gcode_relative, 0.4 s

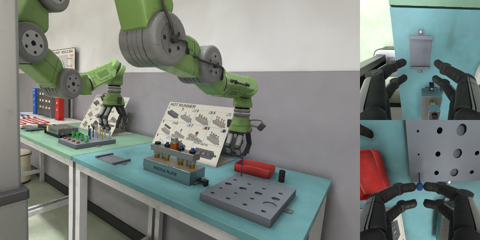R 616 -189 74, 0 0 -100, -100 0 0, 12, tips 18 -14 130, 18 14 130, -18 14 131, -18 -14 131. L 433 335 128, 0 0 -100, 100 0 0, 54, tips 18 35 147, 18 -35 147, -18 -35 147, -18 35 146. Base. Camera -198 -546 299, 78 62 -12, 63 -78 6

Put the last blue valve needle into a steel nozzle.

T1 G91 G1 X0.0 Y0.0 Z0.0 A0.0 B0.0 C0.0 S12.3
T1 M100 (thumb) 0.0 -3.3 0.7
T1 M100 (index) 0.0 2.9 0.4
T1 M100 (middle) 0.0 -5.1 0.1
T1 M100 (ring) 0.0 5.1 0.1
T2 G91 G1 X0.0 Y0.0 Z0.0 A0.0 B0.0 C0.0 S54.7
